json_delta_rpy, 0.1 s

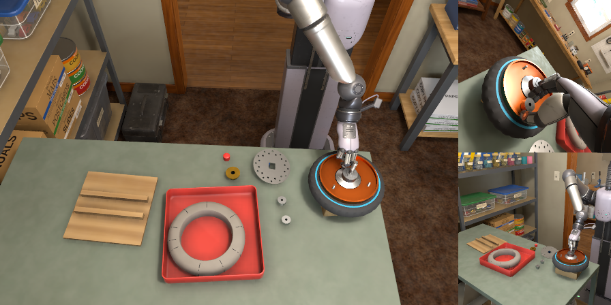R 513 -11 122, 0 -1 -100, 100 3 0, 29, tips 13 18 104, 20 60 106, 5 59 105, -8 33 54. Base. Camera 1128 -301 984, -58 -3 -81, -5 100 0

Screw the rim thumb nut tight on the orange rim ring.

{"arm": {"position": {"x": -0.8, "y": -0.3, "z": -0.7}, "rotation": {"roll": -0.1, "pitch": 0.2, "yaw": 6.3}, "grip": 0.34}}
